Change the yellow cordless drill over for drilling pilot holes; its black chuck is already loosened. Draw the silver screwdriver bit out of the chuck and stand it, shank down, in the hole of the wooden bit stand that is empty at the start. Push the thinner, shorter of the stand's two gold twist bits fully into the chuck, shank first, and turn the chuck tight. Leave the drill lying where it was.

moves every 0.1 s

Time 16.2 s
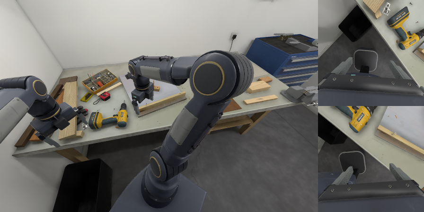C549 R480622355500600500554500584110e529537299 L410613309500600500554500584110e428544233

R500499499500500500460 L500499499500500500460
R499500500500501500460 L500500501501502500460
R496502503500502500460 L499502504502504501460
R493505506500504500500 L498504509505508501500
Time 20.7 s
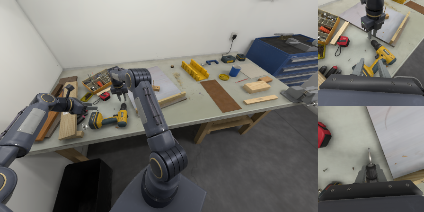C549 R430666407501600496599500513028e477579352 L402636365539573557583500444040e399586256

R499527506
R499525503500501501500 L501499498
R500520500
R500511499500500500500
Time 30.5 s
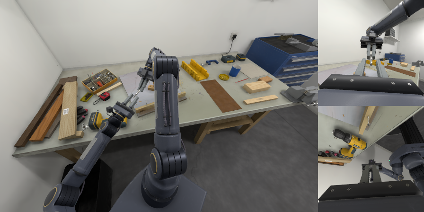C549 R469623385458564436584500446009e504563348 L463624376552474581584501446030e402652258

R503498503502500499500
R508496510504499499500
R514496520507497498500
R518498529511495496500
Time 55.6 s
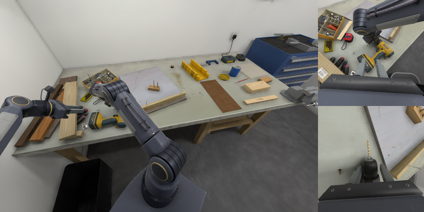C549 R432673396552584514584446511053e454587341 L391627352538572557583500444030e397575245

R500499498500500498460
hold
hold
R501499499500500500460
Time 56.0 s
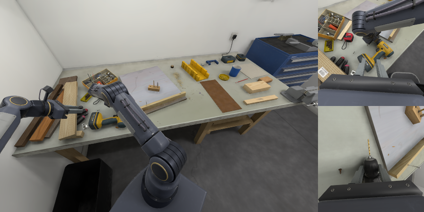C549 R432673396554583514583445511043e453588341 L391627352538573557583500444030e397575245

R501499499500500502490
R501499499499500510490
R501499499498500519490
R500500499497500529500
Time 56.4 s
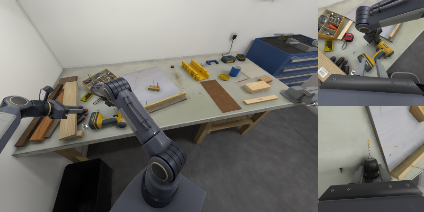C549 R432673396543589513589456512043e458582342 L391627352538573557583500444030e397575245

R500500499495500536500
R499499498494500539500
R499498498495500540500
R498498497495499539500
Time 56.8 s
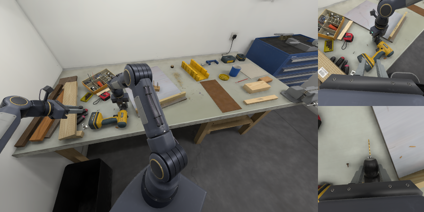C549 R431673396493600506599506513043e482569348 L391627352538573557583500444030e396575245

R498497497495499538500
R499497497495499533500
R499497498496500526510
R500497498498500516508
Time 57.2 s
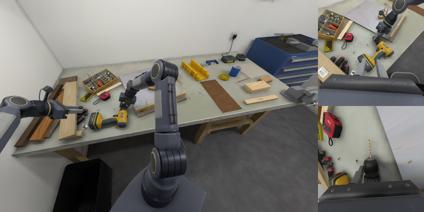C549 R431673396450586501586550511043e506573355 L391627352538573557583500444030e396575245

R500497498499500507500
hold
hold
hold
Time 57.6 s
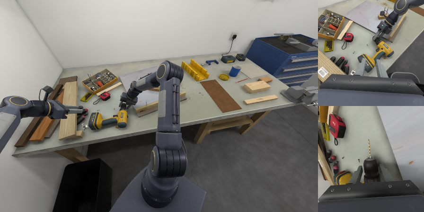C549 R431673396445583500583555511051e510574356 L391627352538573557583500444030e396575245

R500499499
hold
hold
R500501499502500488500
R499502500503500475500e449485488
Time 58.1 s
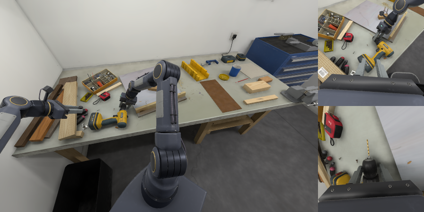C549 R430673396454589501588546512051e506573355 L391627352538573557583500444030e396575245

R498500499505499464500
R502500500506500457500
R502498500507500452500e416514479
R502497501508501451500
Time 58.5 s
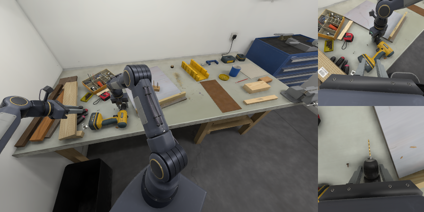C549 R431674397512599508598487514051e477571348 L391627352538573557583500444030e396575245

R502497500507501461500
R501497499504500477500
R502497499502500486500
R501498499502500488500
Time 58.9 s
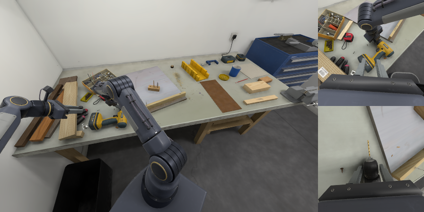C549 R432673397543590513589456512051e459582343 L391627352538573557583500444030e396575245

R500499499502500489500
R500499499502500490460
R501499499501500493460
R501499499501500497460
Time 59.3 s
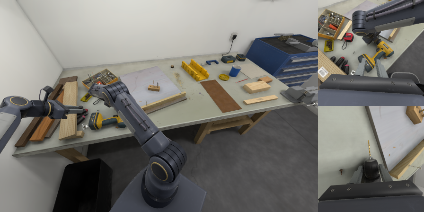C549 R432673397553583514583445511043e454589342 L391627352538573557583500444030e397575245

R501499499500500499460
R500499498500500500490
R500499499499500508490
R500500499498500517490
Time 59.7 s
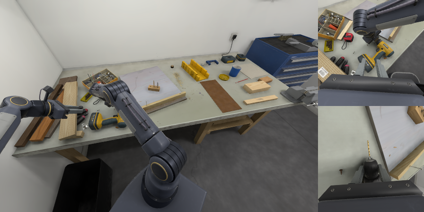C549 R432673397548587513586450512043e455587342 L391627352538573557583500444030e397575245

R500500499497500528500
R500500498496500535500
R499499498495500539500
R498499497494500540500
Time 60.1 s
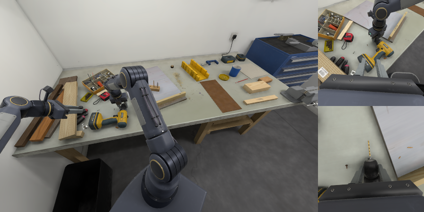C549 R431674397502600507599497513043e474572347 L391627352538573557583500444030e396575245

R498499497495500539500
R498498497495500538500
R499498497495500535500
R500498498496500529510
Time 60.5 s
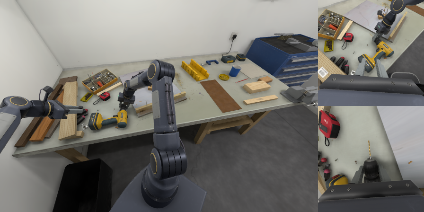C549 R430674396454589501588546512042e501571354 L391627352538573557583500444030e396575245

R500498498498500518508
hold
R500499499500500502500
hold
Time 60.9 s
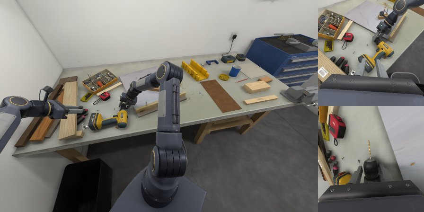C549 R430673397445583500583555511050e510575357 L391627352538573557583500444030e396575245

R501499499
hold
hold
hold
R500500498501499488500
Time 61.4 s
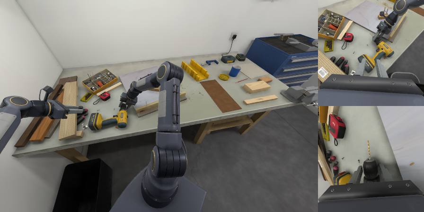C549 R430673396444583500583555511050e510575357 L391627352538573557583500444030e396575245

R500501497503499475500e449483486
R498499497505499463500
R502499499506500457500e423497479
R502498500508500452500
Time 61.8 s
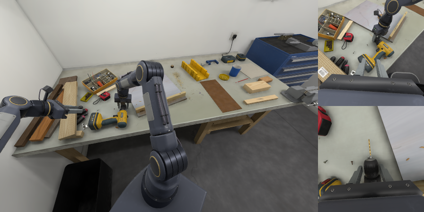C549 R430674396486599504598513514050e486570350 L391627352538573557583500444030e396575245

R503498501508500451500
R501496500507500461500
R501496499505501476500
R502498499503501486500
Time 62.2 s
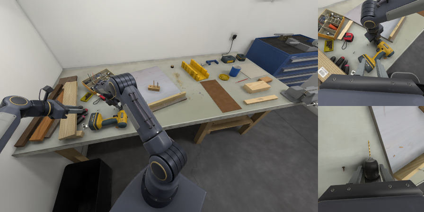C549 R431673396537592513591461513050e461580344 L391627352538573557583500444030e397575245

R501499499502500489500
R501499499502499489500
R500499499502500489460
R500499498501500493460
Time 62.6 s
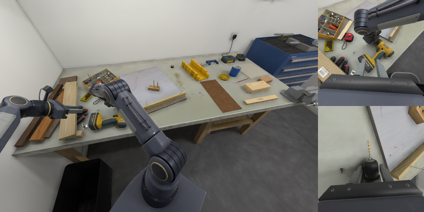C549 R431673397551585515584447511050e454587342 L391627352538573557583500444030e397575245

R500499498500500497460
R501498499
hold
R500499499501500500490
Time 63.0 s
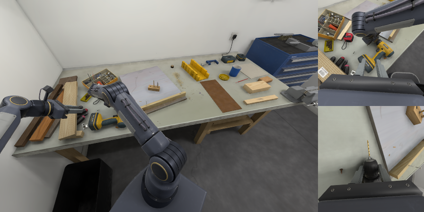C549 R431673396553583515583445512043e453589342 L391627352538573557583500444030e397575245

R501499499501500501490
R500500499499500508490
R500500499498500517500
R500500499496500528500
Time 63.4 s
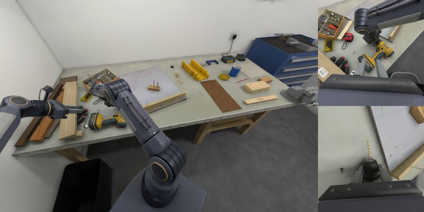C549 R431673396545588514588453513043e457584343 L391627352538573557583500444030e397575245

R500500499495501536500
R499500498495501539500
R498499498495500540500
R498498498495500539500
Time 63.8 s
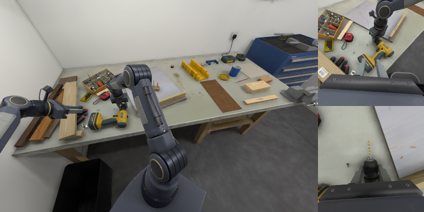C549 R431674396495600506599504514043e481570349 L391627352538573557583500444030e396575245

R498498498495500539500
R499498498496500534500
R500497499497500528510e558522519
R500497500498500518508
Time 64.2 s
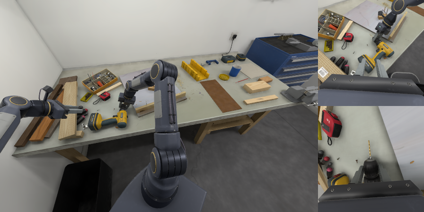C549 R430673396450587500586549512043e506573356 L391627352538573557583500444030e396575245

hold
hold
R500499499
hold
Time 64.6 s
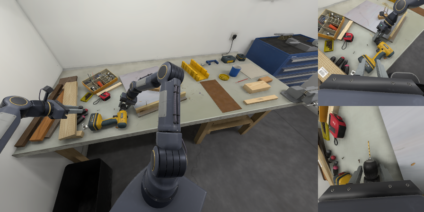C549 R430673396445583500583555512051e511576357 L391627352538573557583500444030e396575245

hold
hold
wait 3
R499499498
hold
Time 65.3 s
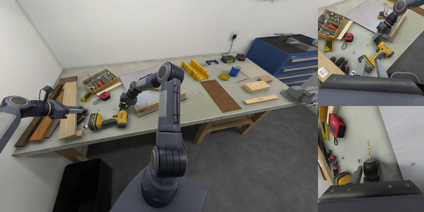C549 R430673396444583500583555512051e511576357 L391627352538573557583500444030e396575245

hold
hold
R500500497501499488500
R499500495503498475500
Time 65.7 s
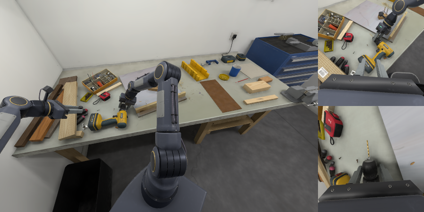C549 R429674395453589500588546513051e507575356 L391627352538573557583500444030e396575245

R498498496505498464500e430483481
R502498499506499457500e424496480
R503498501508500452500
R503498501509500450500
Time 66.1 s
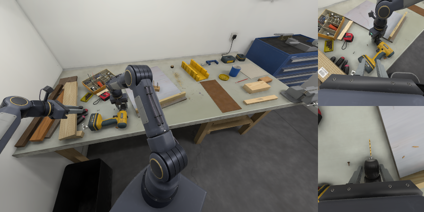C549 R430674395511599507598487516051e478572349 L391627352538573557583500444030e396575245

R502497500509500454500
R502496499507500463460
R501496498505500476460
R501498498502500489460
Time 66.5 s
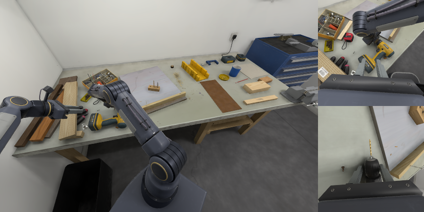C549 R431673395553584515583446513050e455587342 L391627352538573557583500444030e397575245

R501498499501500497500
R500500499500500500460
R500500499500500500490
R500500499500500501490
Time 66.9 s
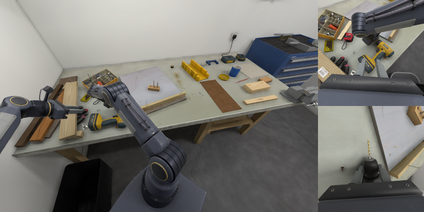C549 R431674396553583515582445514043e453589342 L391627352538573557583500444030e396575245

R500499499499500508490
R500500499498500517500
R500500498496501528500
R499500498495501535500
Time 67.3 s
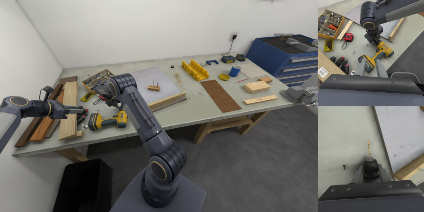C549 R431674396529595511594469515043e462580344 L391627352538573557583500444030e397575245

R499499498494501539500
R498499498494500540500
R498499498494500540500
R498499498494500538500
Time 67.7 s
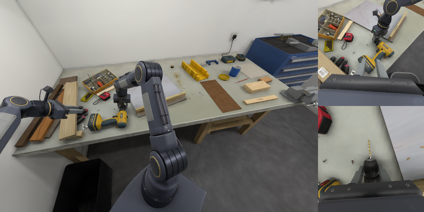C549 R429674395475597502596524515043e488570351 L391627352538573557583500444030e396575245

R499498498495500534500
R500498499496500528510
R500498499498500518508
R501498499499500508500
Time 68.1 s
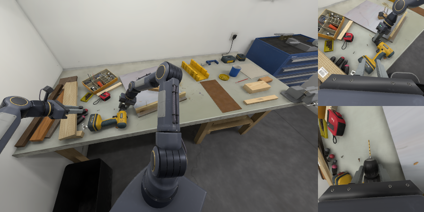C549 R429673395445584498583554513044e509576357 L391627352538573557583500444030e396575245

hold
R501500499
hold
hold
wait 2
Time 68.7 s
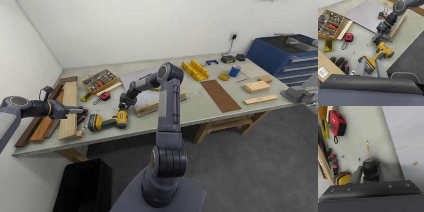C549 R429674395444583498582555513051e511576358 L391627352538573557583500444030e396575245

R500499499
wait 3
R499500497502499488500e476491494
R498500496504497475500
R497499497506497463500e430483481
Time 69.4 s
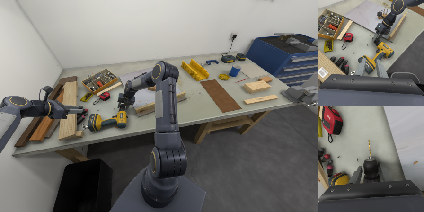C549 R429674394458591498589542516051e502573355 L391627352538573557583500444030e396575245

R501498500508499457500
R503499501510500453500
R503498501510500451500
R502497500510500454500
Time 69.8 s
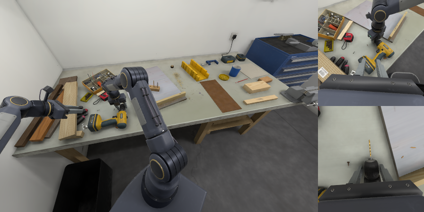C549 R429674395519598509596479519051e470576347 L391627352538573557583500444030e396575245

R502496499508500463460
R502497498505500477460
R501498498503500489460
hold
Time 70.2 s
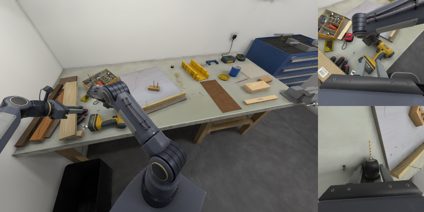C549 R430673395553583517582445516051e454588342 L391627352538573557583500444030e397575245

hold
R500500498500500500490
R499500498500500500490
R499500498500500500490
hold
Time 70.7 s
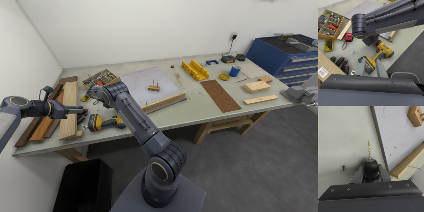C549 R430673395553583517582445516043e453588342 L391627352538573557583500444030e396575245

hold
R500499498
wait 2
R499500498499500508500
R499500498497500515500
R499500498496501520500
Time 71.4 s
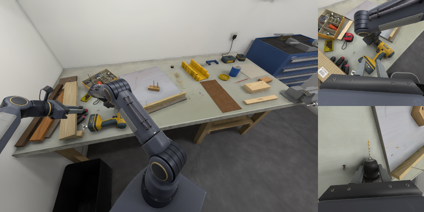C549 R430674395545588516586453517043e457584343 L391627352538573557583500444030e397575245

R499499498496501519500
R499498499497501515500
R500498499498501510500
R500498499499501508500
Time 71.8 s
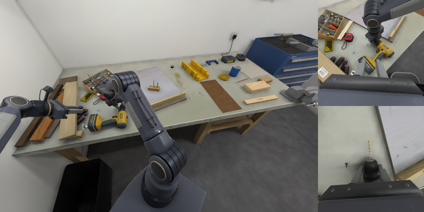C549 R430674395527596512594472518043e466577345 L391627352538573557583500444030e396575245

R500498499499501508500
R500498499499500507500
R500499499498500508500
R499499499498500512500e522495508
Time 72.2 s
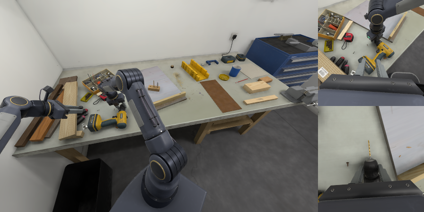C549 R430674395518598510596481518043e471574346 L391627352538573557583500444030e396575245

R499499499497500517500
R500498499497501519500
R500498498496501519500
R500498498496500519500
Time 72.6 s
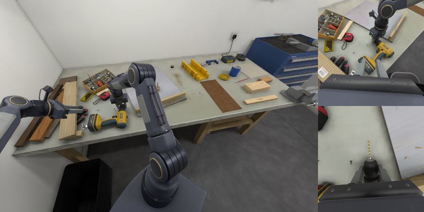C549 R429673395493600506598506518043e483571350 L391627352538573557583500444030e396575245

R500499498496500519500
R500499499496500519500
R500498498496500519500
R500499499500500499500
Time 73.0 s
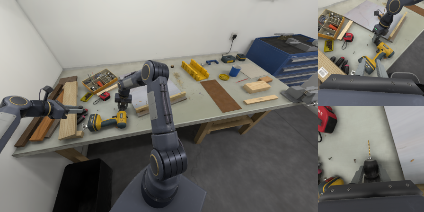C549 R429674395468595501594531517042e496571354 L391627352538573557583500444030e396575245

hold
hold
hold
hold
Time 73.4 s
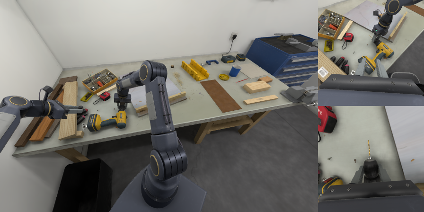C549 R428673395474596502595526518042e493571353 L391627352538573557583500444030e396575245

R502499499500500504500
R502499499499500508500
R501499499499500510500
R499498498499499510500
